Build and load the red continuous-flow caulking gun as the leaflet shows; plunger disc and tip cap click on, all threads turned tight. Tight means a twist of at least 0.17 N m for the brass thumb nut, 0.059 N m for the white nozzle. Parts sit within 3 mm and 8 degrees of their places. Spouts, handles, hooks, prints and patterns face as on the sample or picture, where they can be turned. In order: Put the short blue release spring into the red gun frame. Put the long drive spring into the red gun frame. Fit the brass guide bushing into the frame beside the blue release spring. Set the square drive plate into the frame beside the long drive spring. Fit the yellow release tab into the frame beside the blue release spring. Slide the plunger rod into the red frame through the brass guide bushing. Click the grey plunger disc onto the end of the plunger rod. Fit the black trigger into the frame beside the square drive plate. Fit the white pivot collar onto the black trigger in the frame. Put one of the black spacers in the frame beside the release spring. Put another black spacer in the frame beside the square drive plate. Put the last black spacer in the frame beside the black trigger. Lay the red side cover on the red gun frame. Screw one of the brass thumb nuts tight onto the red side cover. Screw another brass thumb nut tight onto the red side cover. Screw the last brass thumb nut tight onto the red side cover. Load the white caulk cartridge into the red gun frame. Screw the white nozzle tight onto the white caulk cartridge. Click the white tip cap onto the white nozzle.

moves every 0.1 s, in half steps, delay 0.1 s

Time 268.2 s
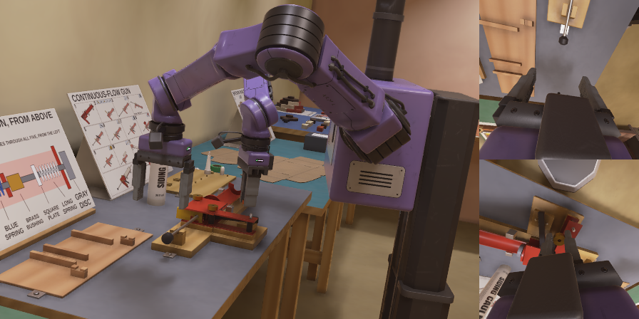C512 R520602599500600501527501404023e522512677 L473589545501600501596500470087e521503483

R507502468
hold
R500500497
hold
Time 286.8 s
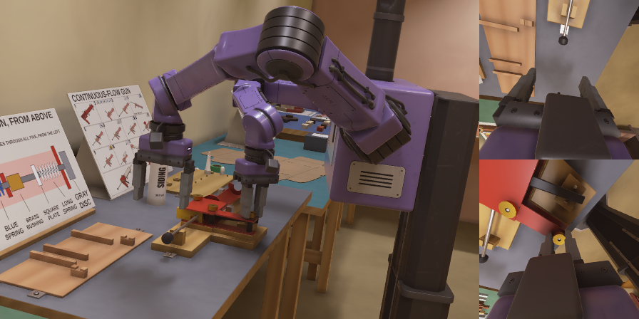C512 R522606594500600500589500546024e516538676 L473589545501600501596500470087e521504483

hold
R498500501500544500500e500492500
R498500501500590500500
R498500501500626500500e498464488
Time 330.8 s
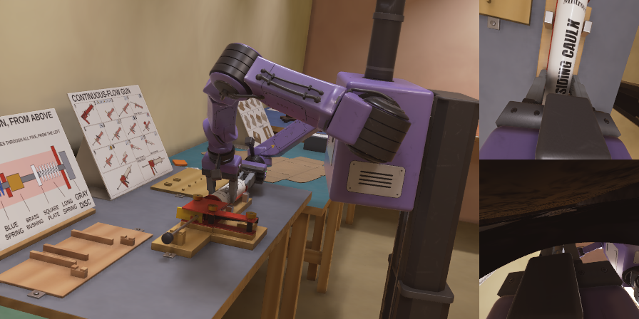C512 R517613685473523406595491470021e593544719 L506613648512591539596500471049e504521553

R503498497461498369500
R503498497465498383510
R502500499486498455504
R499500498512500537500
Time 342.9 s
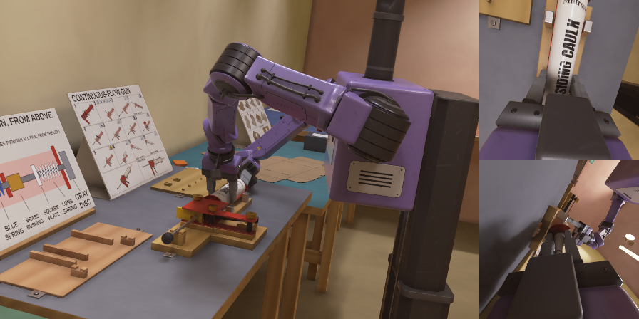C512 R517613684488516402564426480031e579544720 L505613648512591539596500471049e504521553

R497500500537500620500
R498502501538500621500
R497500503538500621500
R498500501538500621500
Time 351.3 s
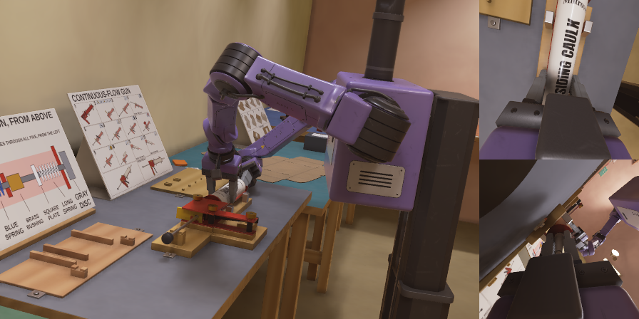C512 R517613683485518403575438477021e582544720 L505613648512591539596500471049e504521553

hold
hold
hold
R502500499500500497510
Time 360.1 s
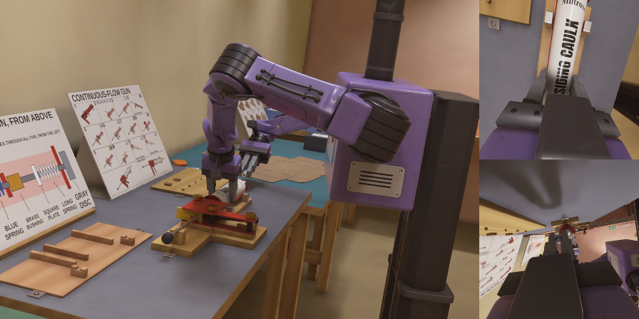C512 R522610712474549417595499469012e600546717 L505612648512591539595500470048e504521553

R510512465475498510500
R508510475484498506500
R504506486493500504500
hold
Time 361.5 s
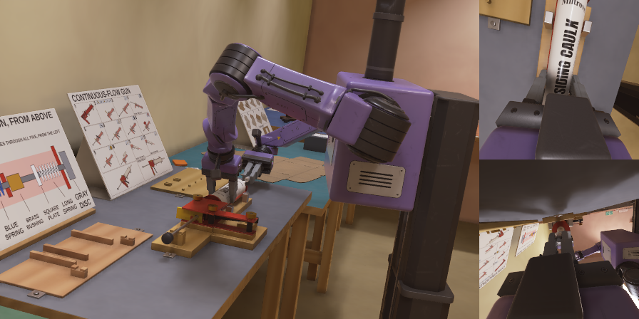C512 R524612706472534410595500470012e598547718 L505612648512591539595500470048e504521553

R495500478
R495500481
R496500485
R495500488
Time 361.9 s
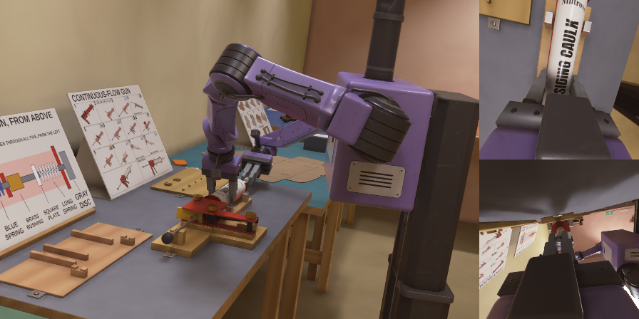C512 R523612703472534410596500470012e599547718 L505612648512591539595500470048e504521553

R497500490
R498500491
hold
R499500496
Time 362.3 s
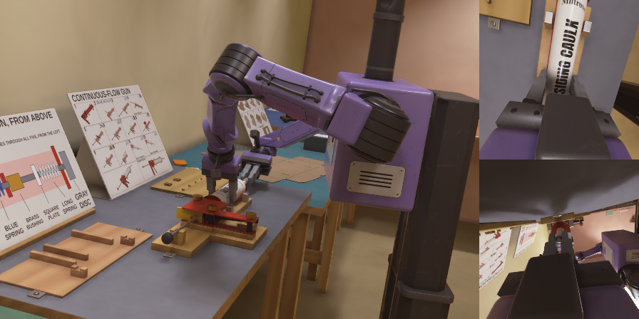C512 R522612701472534410596500470012e599547718 L505612648512591539595500470048e504521553

hold
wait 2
R499500496
R498500494
R497498490
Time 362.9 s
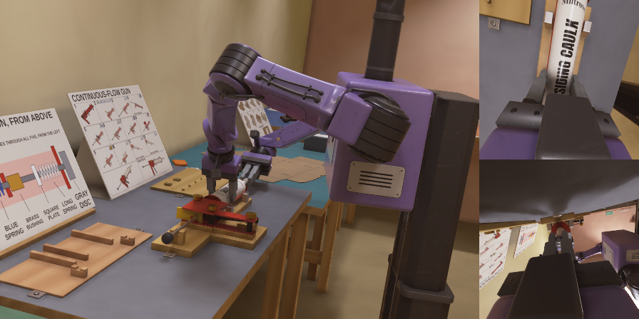C512 R522613701472534410595500470012e599547718 L505612648512591539595500470048e504521553

R497498487
R496500485 L501500504
R496500485 L502500509
R497500487 L505500512
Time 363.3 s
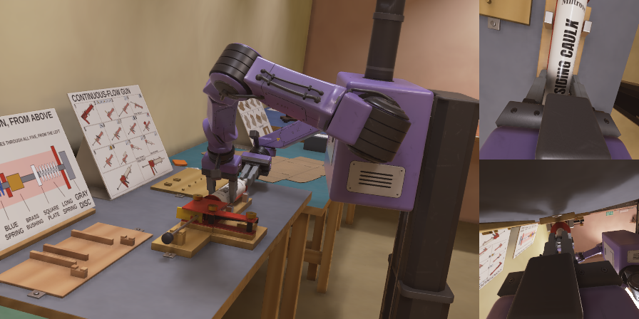C512 R521612699472534410595500470012e600547717 L505612648512591539595500470048e504521553

R496498485 L506500516
R495498481 L507500520
R494498477 L506500523
R492498475 L509500526
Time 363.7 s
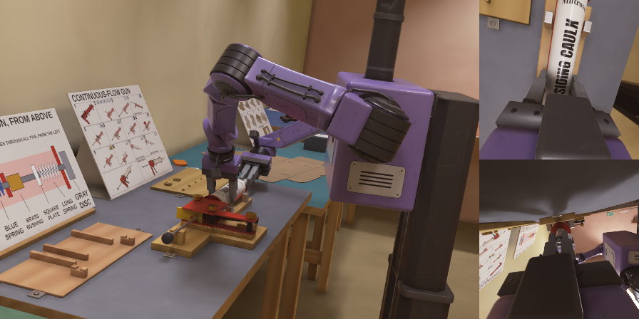C512 R521613698472535411595500470012e600547717 L505613648512592538595500470048e505521554

R491498474
L510500528
hold
hold
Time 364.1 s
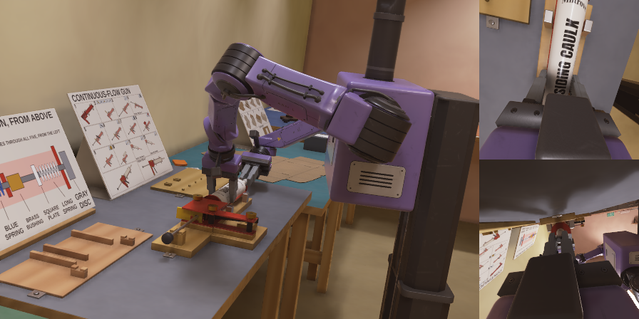C512 R521613698471536411595500470012e601547717 L505613648511593536595500470048e505521555

R494498477 L508500525
R495498481 L507500520
R497498487 L504500515
R498498494 L504500507
R499500498 L501500502
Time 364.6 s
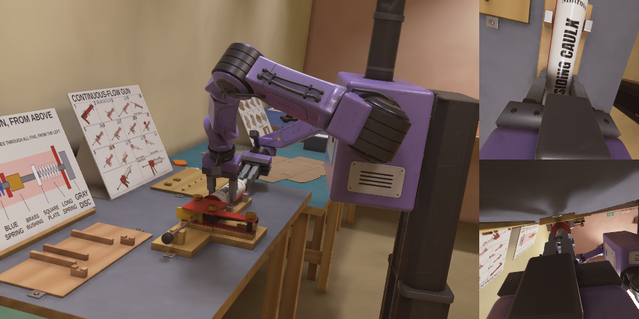C512 R521612698472536411595500470012e600547717 L505613648511593536595500470048e505521555

R501500502 L500500500
hold
hold
L499500498
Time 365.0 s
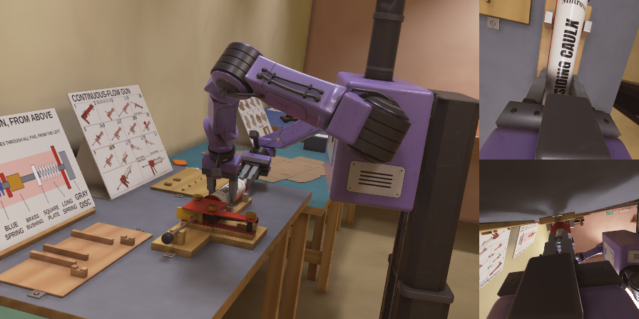C512 R521612698472534410595500470012e600547717 L505612648512592538595500470048e505521554

hold
hold
R501500502502500499510 L499500498502500499510
R501500502502500499506 L499500498502500499507
hold
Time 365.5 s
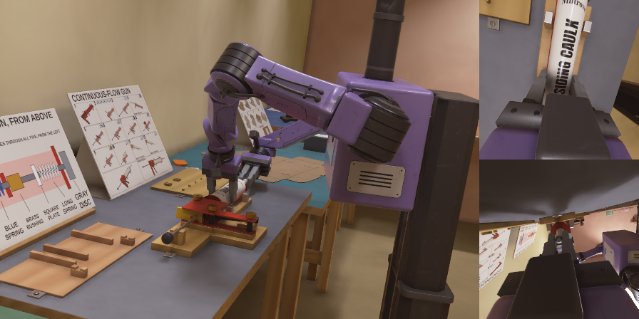C512 R521613699472534410595500470022e600547717 L505613648512592538595500470048e505521554

hold
hold
hold
R500498500 L500498500
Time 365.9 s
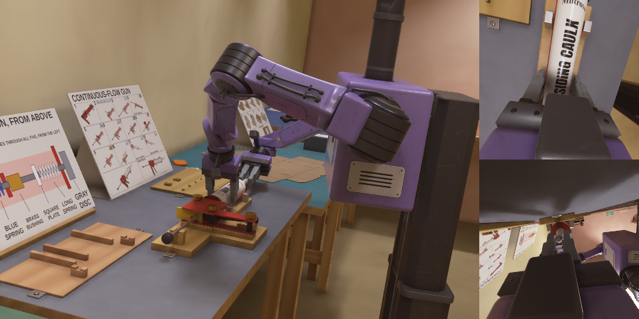C512 R522613699472535411595500470018e600547717 L505613648512592538595500470055e505521554

R501492504 L501492502
R503482510 L503482500
R506468516 L502464499
R508450522 L502448496
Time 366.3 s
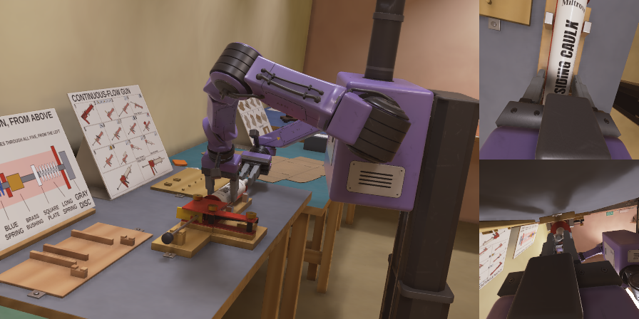C512 R522611699472535411595500470018e601547717 L505612648512591539595500470055e504521553

R512432521 L504434492
R515418521 L508426488
R524410519 L515422477e505452462
R531410521498498501540 L522426466500500500525
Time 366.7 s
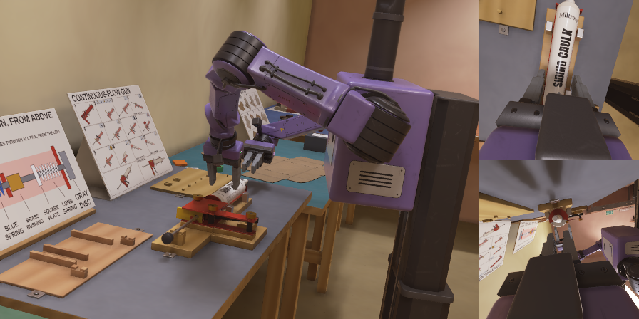C512 R523601703472535411595500470018e606548716 L506601647512591539595500470055e505514550

R538420523498498501540 L529430453
R540436524498498501540e534502485 L535438445
R535460520500500500522 L537448441
R526478515 L536462444
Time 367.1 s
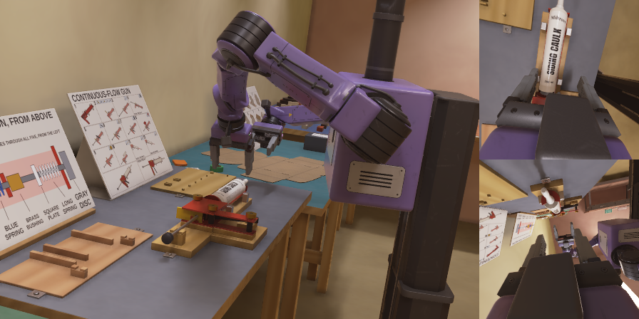C512 R529587707472535411596500470069e613547713 L510589640512591539596500470080e507505542

R514490507 L530476454
L520490468
hold
L502500493
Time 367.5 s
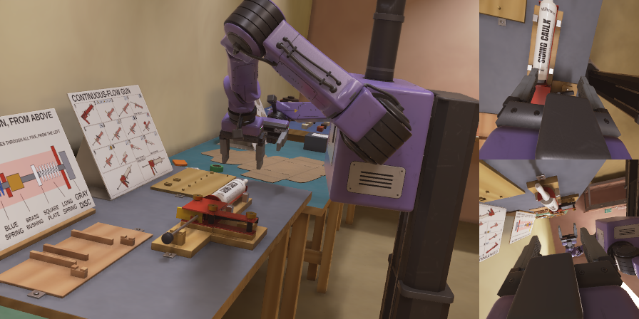C512 R533584709472535411595500470080e616548712 L516584632512591539596500470080e509498534

hold
hold
hold
hold
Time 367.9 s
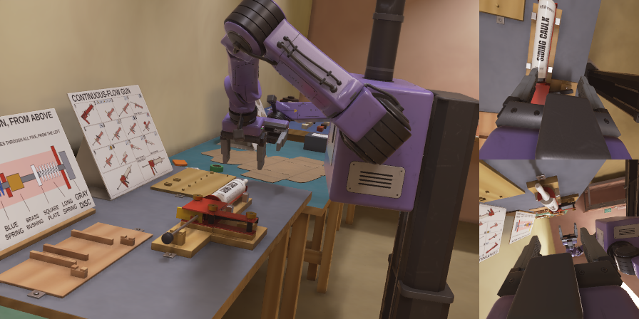C512 R533585709472535411595500470080e616548712 L516584631512591539595500470080e509498533

hold
hold
hold
hold
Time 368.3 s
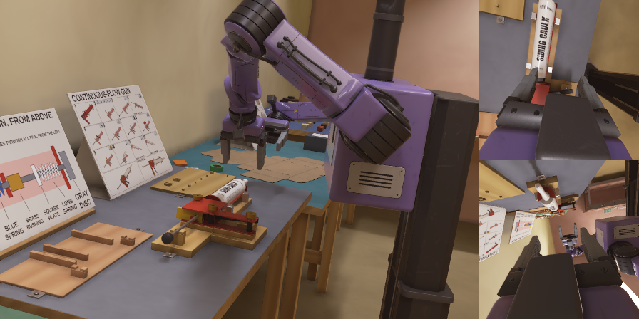C512 R533585709472535411595500470080e616548712 L516584631512591539595500470080e509498533

done
